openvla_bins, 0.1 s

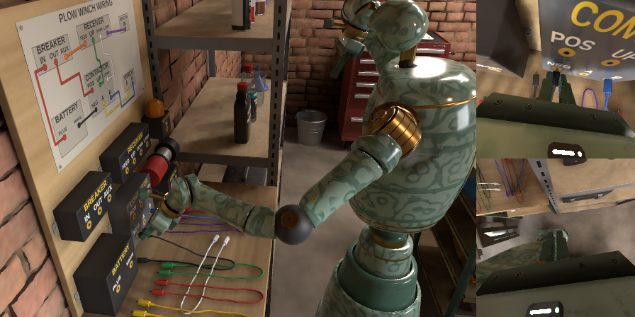R 312 -275 1226, -34 80 49, 6 -50 86, 6. L -264 212 1079, -63 62 47, 15 -49 86, 13. Base. Camera 794, 0 -87 -50

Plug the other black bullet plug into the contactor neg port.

128 128 128 128 128 128 19 125 128 128 128 128 128 0 128 128 128
